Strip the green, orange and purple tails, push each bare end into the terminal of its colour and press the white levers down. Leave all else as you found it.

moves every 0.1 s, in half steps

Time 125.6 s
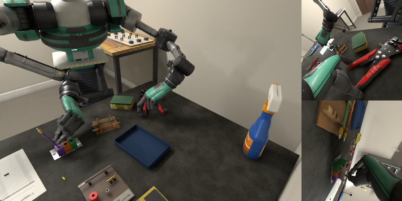C533 R431600349457547423587500451000t514540624i517551626m506544570r490541563l479540556e360530387 L505610402498600497597503522094t515508624i523398625m506399625r490460566l479461559e521560487

Rr500500498l500500498
Rl500500499
R500492502502500498500t501504499i500497499
R501478508503500494500t501499499i500502500m500500502r500500501l501500501e490482501
R497462510509498487500t501492500i499511501m500500504r500500502l501499503
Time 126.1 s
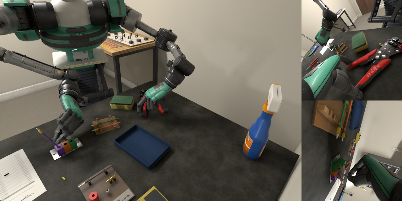C533 R431598350458548423587499451000t514539624i517551625m506544569r490541562l479540556e359529387 L505610401498600497597503522094t515508624i523398625m506399625r490460566l479461559e521560487

R484448504516498474500t501490500i498514501m500500505r500500505
R473444495519498464500i498513500r500499503l500499502
R471448489519498464500t500496500i499506498r500500502l500500502
R477460488515498472500
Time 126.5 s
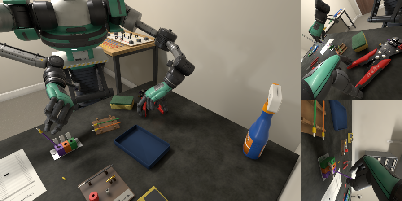C533 R428589350471564429587486452008t514530624i516563626m506544574r490540566l479539559e343524389 L505610402498600497597503522095t515508624i523398625m506399625r490460566l479461559e521559487

R482474484508498483500
R484486481505500491500e471490509
R486496479
R488498483
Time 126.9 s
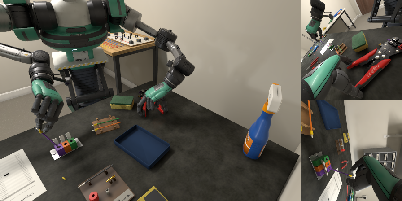C533 R424586346477570433586482452008t515530624i515563625m506544574r490540566l479539560e336523391 L505610402498600497597503522094t515508624i523398625m506399625r490460566l479461559e521560487

R495498490t500501500
hold
R500500500
hold
hold
